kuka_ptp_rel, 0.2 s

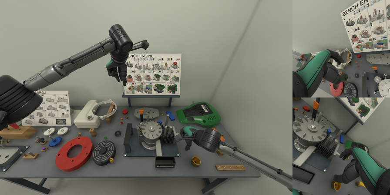R joints 9 61 -37 130 19 -70 61, 386 -213 185, 0 0 -100, 100 -5 0, 62, tips 15 9 125, 24 85 125, 6 85 125, -10 40 66, -21 39 59. L joints 89 30 -69 93 50 -110 84, 545 124 472, 1 0 -100, -83 -56 -1, 41, tips 15 -19 124, 24 -75 125, 6 -75 125, -10 -40 66, -22 -39 59. Torso joints 386. Base. Head 0 35. Camera 95 0 700, 80 0 -59, 0 -100 0

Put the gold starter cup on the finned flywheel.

R: PTP_REL {A1 -6.86, A2 3.48, A3 1.80, A4 -1.58, A5 -4.69, A6 3.51, A7 8.49}
R: GRIP(62.6)
L: GRIP(41.0)
